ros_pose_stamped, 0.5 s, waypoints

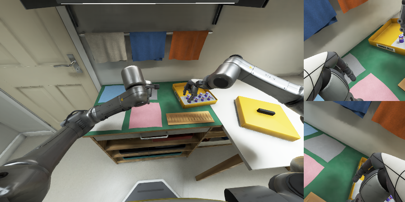R 559 -239 154, -2 20 -98, 100 9 0, 27, tips 14 21 134, 17 80 135, 7 47 80, -11 43 71. L 560 -19 153, -2 -12 -99, -98 21 0, 27, tips 14 -21 134, 16 -81 136, 7 -47 80, -11 -43 71. Base. Head -4 45. Camera 136 -6 563, 70 -4 -71, -6 -100 0
right_pose: {position: {x: 0.5591, y: -0.2392, z: 0.1537}, orientation: {x: -0.673, y: -0.732, z: -0.069, w: 0.077}}
right_gripper: {position: 0.0268}
right_thumb: {thumb_x: 0.0136, thumb_y: 0.0206, thumb_z: 0.1343}
right_index: {index_x: 0.0165, index_y: 0.0801, index_z: 0.1352}
right_middle: {middle_x: 0.0067, middle_y: 0.0471, middle_z: 0.0801}
right_ring: {ring_x: -0.0107, ring_y: 0.0435, ring_z: 0.0713}
left_pose: {position: {x: 0.5601, y: -0.0194, z: 0.1528}, orientation: {x: 0.629, y: -0.775, z: 0.039, w: 0.045}}
left_gripper: {position: 0.0265}
left_thumb: {thumb_x: 0.0137, thumb_y: -0.0211, thumb_z: 0.1342}
left_index: {index_x: 0.0164, index_y: -0.0807, index_z: 0.1356}
left_middle: {middle_x: 0.0070, middle_y: -0.0469, middle_z: 0.0802}
left_ring: {ring_x: -0.0108, ring_y: -0.0433, ring_z: 0.0710}
base: {forward: 0.0000, left: 0.0000, turn_left: 0.000}
head: {pan: -0.064, tilt: 0.792}

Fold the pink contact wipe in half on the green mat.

right_pose: {position: {x: 0.5591, y: -0.2396, z: 0.1536}, orientation: {x: -0.674, y: -0.732, z: -0.065, w: 0.074}}
right_thumb: {thumb_x: 0.0132, thumb_y: 0.0220, thumb_z: 0.1329}
right_index: {index_x: 0.0165, index_y: 0.0803, index_z: 0.1353}
right_middle: {middle_x: 0.0066, middle_y: 0.0472, middle_z: 0.0810}
right_ring: {ring_x: -0.0109, ring_y: 0.0433, ring_z: 0.0718}
left_pose: {position: {x: 0.5601, y: -0.0196, z: 0.1527}, orientation: {x: 0.629, y: -0.775, z: 0.039, w: 0.045}}
left_thumb: {thumb_x: 0.0133, thumb_y: -0.0210, thumb_z: 0.1342}
left_index: {index_x: 0.0155, index_y: -0.0804, index_z: 0.1356}
left_middle: {middle_x: 0.0063, middle_y: -0.0469, middle_z: 0.0785}
left_ring: {ring_x: -0.0108, ring_y: -0.0437, ring_z: 0.0702}
base: {forward: 0.0095, left: 0.1204, turn_left: 0.001}
